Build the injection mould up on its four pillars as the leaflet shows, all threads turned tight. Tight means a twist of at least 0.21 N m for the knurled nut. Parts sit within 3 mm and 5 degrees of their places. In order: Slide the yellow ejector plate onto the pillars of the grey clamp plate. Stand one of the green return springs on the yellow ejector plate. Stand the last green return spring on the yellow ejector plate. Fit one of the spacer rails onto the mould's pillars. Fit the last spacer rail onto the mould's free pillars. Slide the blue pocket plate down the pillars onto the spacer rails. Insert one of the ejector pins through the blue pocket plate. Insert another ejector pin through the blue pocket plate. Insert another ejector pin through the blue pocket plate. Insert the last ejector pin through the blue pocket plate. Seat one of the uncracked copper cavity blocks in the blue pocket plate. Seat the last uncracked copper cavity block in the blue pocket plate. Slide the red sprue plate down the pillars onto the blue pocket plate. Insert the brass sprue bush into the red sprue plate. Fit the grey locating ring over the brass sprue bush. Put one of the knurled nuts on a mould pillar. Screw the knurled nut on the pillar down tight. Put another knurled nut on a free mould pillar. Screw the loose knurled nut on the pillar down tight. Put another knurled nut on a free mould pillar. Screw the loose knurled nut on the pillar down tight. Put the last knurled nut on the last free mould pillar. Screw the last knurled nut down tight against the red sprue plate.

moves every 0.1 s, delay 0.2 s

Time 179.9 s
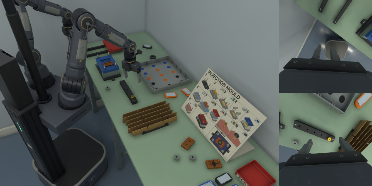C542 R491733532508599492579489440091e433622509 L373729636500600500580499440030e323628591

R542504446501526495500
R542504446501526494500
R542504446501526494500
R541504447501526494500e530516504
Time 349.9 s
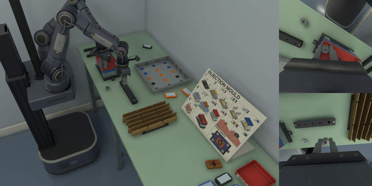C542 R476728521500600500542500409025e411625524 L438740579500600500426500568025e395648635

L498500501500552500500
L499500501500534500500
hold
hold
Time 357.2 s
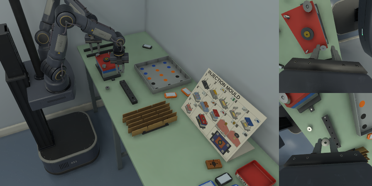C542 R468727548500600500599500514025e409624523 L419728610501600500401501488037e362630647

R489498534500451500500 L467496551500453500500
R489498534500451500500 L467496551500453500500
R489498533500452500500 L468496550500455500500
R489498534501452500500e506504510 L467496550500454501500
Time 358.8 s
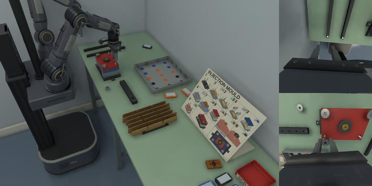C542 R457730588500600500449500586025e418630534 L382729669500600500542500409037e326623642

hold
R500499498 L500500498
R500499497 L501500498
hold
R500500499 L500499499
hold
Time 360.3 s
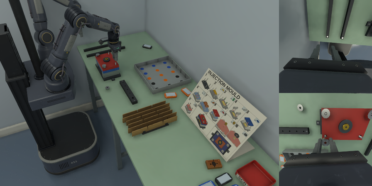C542 R457730588500600500449500586025e418630534 L383729669500600500542500409037e326623642

R500511499
R500510499
R500509499
R499505499
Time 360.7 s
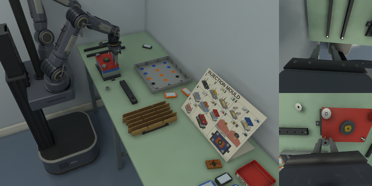C542 R457735587500600500448500586025e420631535 L383729669500600500542500409037e326623642

hold
hold
R499502499
R499505499
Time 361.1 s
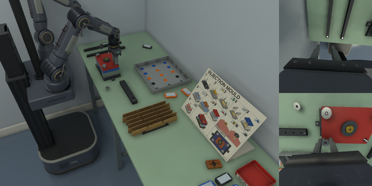C542 R457738587500600500448500586025e421632536 L383729669500600500542500409037e326623642

R500505499
R500502499500504500500
R499500498500524500500
R499500498500546500500e489497513
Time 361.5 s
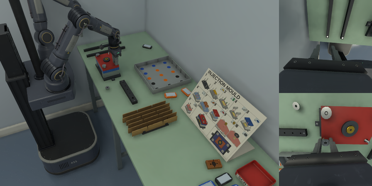C542 R457739588500600500449500586025e421632536 L382729669500600500542500409037e326623642

R499500498500557500500
R499500498500559500500
R499500498500559500500e487498517
R499500498500560501500
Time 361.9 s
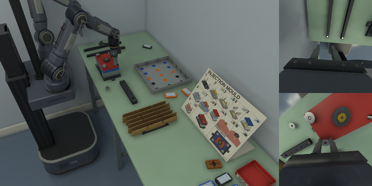C542 R457739588500600501510499600025e418631540 L383729669500600500542500409037e326623642

R499500498500560501500
R499500497500560500500e486500518
R499501497500559500500
R499501497500560501500
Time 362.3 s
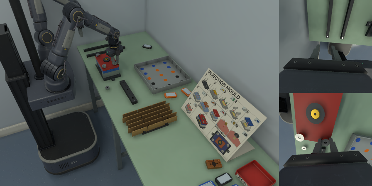C542 R457739588500600501582500557025e412630546 L383729669500600500542500409037e326623642

R499501497500560501500e485503521
R498501497500560500500
R498501497500560501500
R498501497500561501500
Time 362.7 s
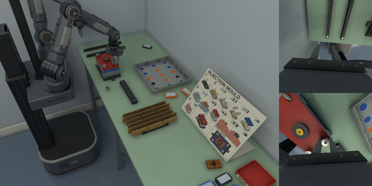C542 R457739588500600501597500475025e406630554 L383729669500600500542500409037e326623642

R498501497500561501500e484508524
R498501498500560501500
R498501498500560501500
R498501498500559501500
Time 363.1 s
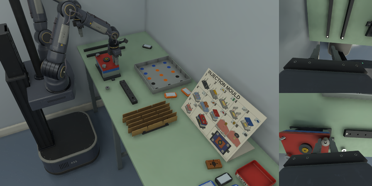C542 R457739588501600501544500410025e400632563 L383729669500600500542500409037e326623642

R498501498500561501500e485514524
R498501498500560501500
R498501498500560501500
R498501498501560501500e488518522
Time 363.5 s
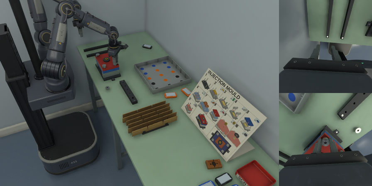C542 R457739588501600500461500408025e393637572 L383729669500600500542500409037e326623642

R498501499501560501500
R499500499500556500500
R499500499500536500500
hold
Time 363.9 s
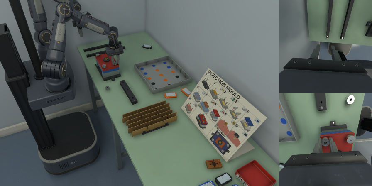C542 R457739588500600500405500469025e388644581 L383729669500600500542500409037e326623642

hold
hold
R499501499500500500512
hold
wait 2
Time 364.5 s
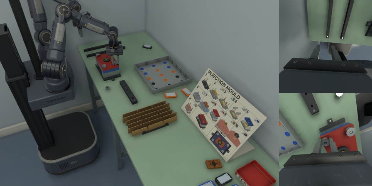C542 R457739588500600500400500490025e386647584 L383729669500600500542500409037e326623642

hold
hold
R500498498500487500500
R500497499500465500500e506490490
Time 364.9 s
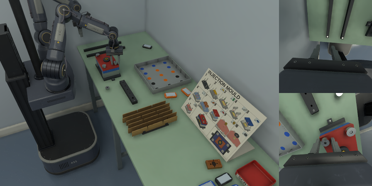C542 R457740588500600500400500490037e386647584 L383729669500600500542500409037e326623642

R500497499500448500500
R500499499500441500500
R500499499500442500500e513485480
R500499499500441500500
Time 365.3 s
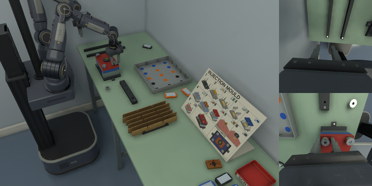C542 R457739588500600500419500442037e389643580 L383729669500600500542500409037e326623642

R499499499500441500500
R499499498500442500500e514488480
R499499499500442500500
R499500499500442500500
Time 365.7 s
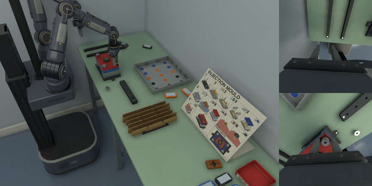C542 R457739588500600500491500400037e394636571 L383729669500600500542500409037e326623642

R500500499500442500500e516492480
R500499499500441500500
R499499499500441500500
R499499499500441500500e515496481
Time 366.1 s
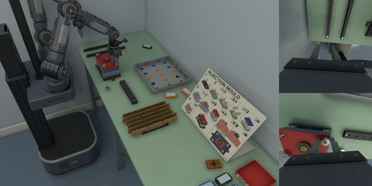C542 R457739588500600500568500427037e400632562 L383729669500600500542500409037e326623642

R500500499500441500500
R500499499500443500500
R500499499501441500500e514499482
R499499499501442500500
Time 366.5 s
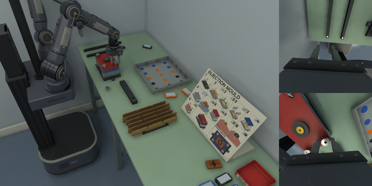C542 R457739588500600500600500503037e407631554 L382729669500600500542500409037e326623642

R499500499500441500500
R499499499500442499500
R499500499500441500500
R499500499500443500500e512502487
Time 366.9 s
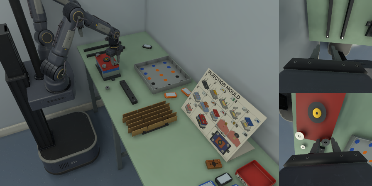C542 R457739588500600500564500577037e413630546 L383729669500600500542500409037e326623642

R500499499500442500500
R500499499500441500500
R500500499501442500500
R499500499501443500500
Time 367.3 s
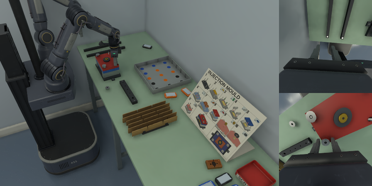C542 R457739588500600500485500599037e418631540 L383729669500600500542500409037e326623642

R499499499500454500463e516507483
R499499499500477500500
hold
hold
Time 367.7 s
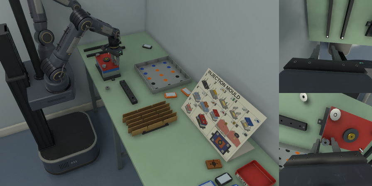C542 R457739588500600500424500565036e424634533 L383729669500600500542500409037e326623642

hold
hold
R500500499500513500500e503502497
R500500499500535500500
R500500499500552500500
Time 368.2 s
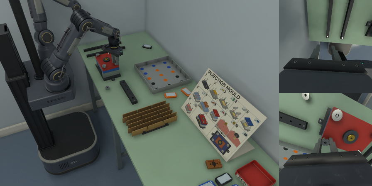C542 R457739588500600500423500563025e425634532 L383729669500600500542500409037e326623642

R500500499500557500500
R500500499500559500500
R500500499500558500500
R500500499500559500500
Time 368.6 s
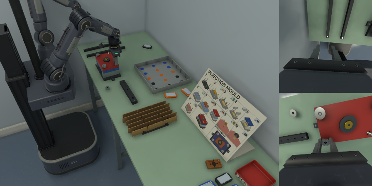C542 R457739588500600500476500597025e423633534 L382729669500600500542500409037e326623642

R500500499500559500500
R500500498500559500500
R500500498500558500500e486497517
R500500498500559500500
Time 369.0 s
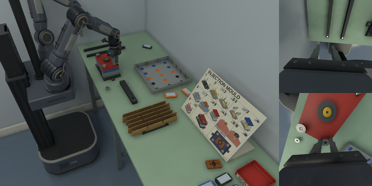C542 R457739588500600501557500582025e419632539 L383729669500600500542500409037e326623642

R500500498500559500500
R500500498500559500500
R499500498500558501500
R499500498500558501500e485501519
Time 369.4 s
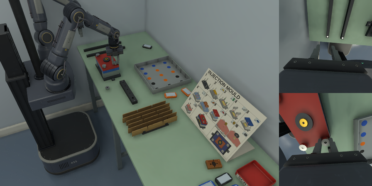C542 R457739588500600500599500512025e413630546 L382729669500600500542500409037e326623642

R499500498500559500500
R499500498500559500500
R499500498500558501500
R499500498500559501500
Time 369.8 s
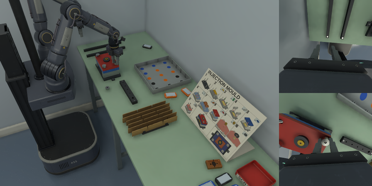C542 R457739588500600500575500433025e407630553 L383729669500600500542500409037e326623642

R499500498500559500500e484506522
R499500498500559500500
R499500498500558500500
R499500498500558500500
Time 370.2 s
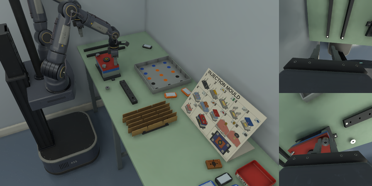C542 R457739588500600500500500400025e401632561 L383729669500600500542500409037e326623642

R499500499500558500500e485513523
R499500499500558500500
R499500499501558500500
R499500499501547500500
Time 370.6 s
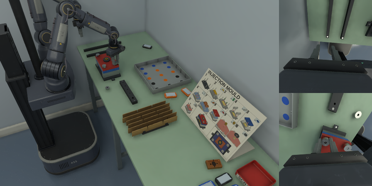C542 R457739588500600500425500433025e395636570 L383729669500600500542500409037e326623642

R500500499500524500500e494508511
hold
hold
hold
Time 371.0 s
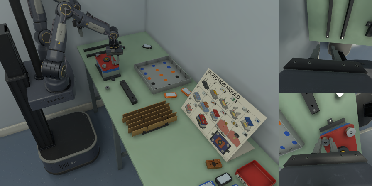C542 R457739588500600500401500490025e390641577 L383729669500600500542500409037e326623642

R500500499500500500512
hold
hold
hold
hold
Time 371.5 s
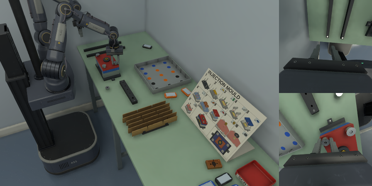C542 R457739588500600500400500491035e390641577 L382729669500600500542500409037e326623642

R499499498
R499499498501487500500
R499499499501465500500
R499499499500448500500
R500499499500442500500
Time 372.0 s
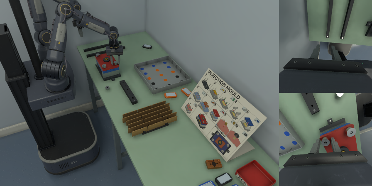C542 R457739588500600500401500484037e391640576 L382729669500600500542500409037e326623642

R500499499500442500500e514490481
R500499499500442499500
R499500499500441499500
R499500498500442500500
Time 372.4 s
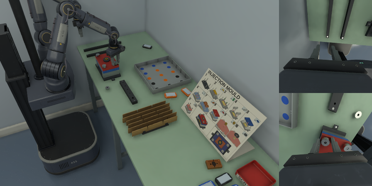C542 R457739587500600500441500419037e397635568 L383729669500600500542500409037e326623642

R500499498500443500500
R500499499500442500500e515495482
R499499499500442500500
R499500499500442500500
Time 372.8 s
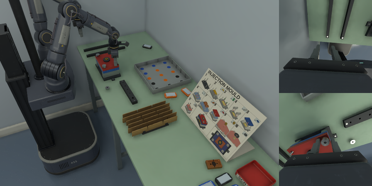C542 R457739587500600500522500403037e403632559 L383729669500600500542500409037e326623642

R500499499500442500500
R500499499500443500500e513500485
R499499499500441500500
R499500499500441500500
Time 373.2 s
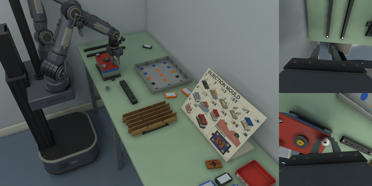C542 R457739587500600500588500452037e409630551 L383729669500600500542500409037e326623642

R499499499500443500500
R500499499500442500500
R499500499500441500500
R500500499501442500500e511503487
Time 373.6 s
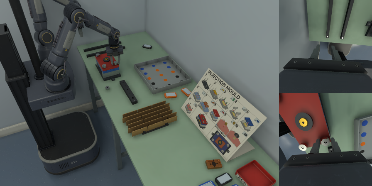C542 R457739587500600500594500533037e415631544 L383729669500600500542500409037e326623642

R499499499501442500500
R499499499500441499500
R499500499500441499500
R499500499500442500500
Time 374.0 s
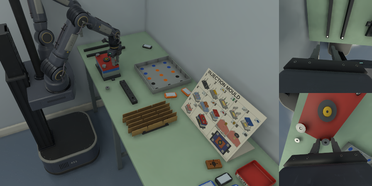C542 R457739587500600500538500593037e420632538 L383729669500600500542500409037e326623642

R500499499500441500500
R500499500500442500500
R499499499500455500463
R499500499501476500500
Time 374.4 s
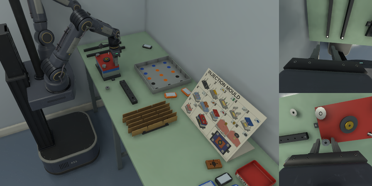C542 R457739587500600500455500589037e425634532 L383729669500600500542500409037e326623642

hold
hold
hold
hold
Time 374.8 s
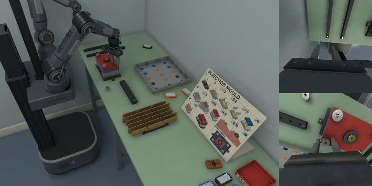C542 R457739587500600501422500563037e428636530 L383729669500600500542500409037e326623642

hold
hold
R500499499500513500500
R500499499500535500500
R500499499500552500500
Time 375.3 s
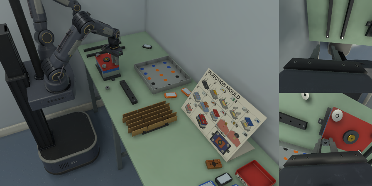C542 R457739587500600501423500563025e428636530 L383729669500600500542500409037e326623642

R500499499500557500500
R500499499500560501500
R500499499500559501500
R500499499500560500500
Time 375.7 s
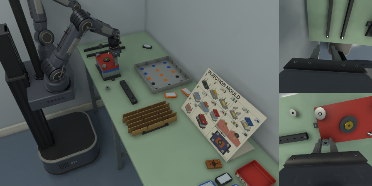C542 R457739588500600501475500597025e424634533 L382729669500600500542500409037e326623642

R500499498500559500500e487495516
R500499498500559500500
R500499498500559500500
R500499498500558501500
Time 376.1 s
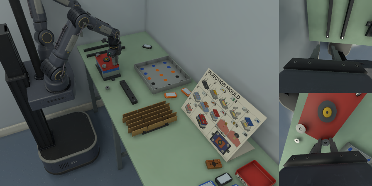C542 R457739588500600501556499583025e420632538 L383729669500600500542500409037e326623642

R500499498500558501500
R500499498500559500500e485499518
R500499498500559500500
R499499498500559501500
